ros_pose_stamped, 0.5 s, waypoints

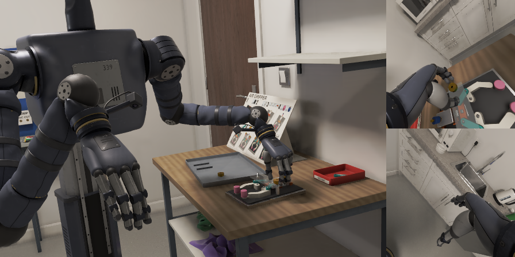R 469 -133 262, 0 0 -100, 100 0 0, 96, tips 15 -12 123, 21 106 124, 4 106 125, -13 107 122, -28 104 102. L 206 531 71, 0 0 -100, -99 15 0, 46, tips 15 -16 124, 24 -77 125, 6 -77 125, -10 -40 66, -21 -39 59. Base. Camera 1059 -403 524, -79 57 -20, 60 80 -9
right_pose: {position: {x: 0.4686, y: -0.1333, z: 0.2623}, orientation: {x: 0.707, y: 0.707, z: 0.000, w: 0.000}}
right_gripper: {position: 0.0960}
right_thumb: {thumb_x: 0.0150, thumb_y: -0.0119, thumb_z: 0.1231}
right_index: {index_x: 0.0211, index_y: 0.1056, index_z: 0.1242}
right_middle: {middle_x: 0.0039, middle_y: 0.1062, middle_z: 0.1253}
right_ring: {ring_x: -0.0125, ring_y: 0.1067, ring_z: 0.1216}
right_little: {little_x: -0.0281, little_y: 0.1043, little_z: 0.1022}
left_pose: {position: {x: 0.2063, y: 0.5305, z: 0.0711}, orientation: {x: 0.653, y: -0.757, z: 0.001, w: 0.002}}
left_gripper: {position: 0.0455}
left_thumb: {thumb_x: 0.0147, thumb_y: -0.0164, thumb_z: 0.1243}
left_index: {index_x: 0.0236, index_y: -0.0769, index_z: 0.1254}
left_middle: {middle_x: 0.0060, middle_y: -0.0769, middle_z: 0.1254}
left_ring: {ring_x: -0.0101, ring_y: -0.0403, ring_z: 0.0663}
left_little: {little_x: -0.0211, little_y: -0.0391, little_z: 0.0593}
base: {forward: 0.0000, left: 0.0000, turn_left: 0.000}

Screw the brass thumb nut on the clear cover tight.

right_pose: {position: {x: 0.4692, y: -0.1335, z: 0.2622}, orientation: {x: 0.707, y: 0.707, z: 0.000, w: 0.000}}
left_pose: {position: {x: 0.2085, y: 0.5296, z: 0.0711}, orientation: {x: 0.945, y: -0.328, z: 0.001, w: -0.001}}
left_gripper: {position: 0.0453}
left_thumb: {thumb_x: 0.0145, thumb_y: -0.0163, thumb_z: 0.1243}
left_index: {index_x: 0.0232, index_y: -0.0768, index_z: 0.1254}
left_middle: {middle_x: 0.0060, middle_y: -0.0762, middle_z: 0.1254}
left_ring: {ring_x: -0.0101, ring_y: -0.0405, ring_z: 0.0659}
left_little: {little_x: -0.0212, little_y: -0.0391, little_z: 0.0590}
base: {forward: 0.0001, left: 0.0003, turn_left: 0.000}
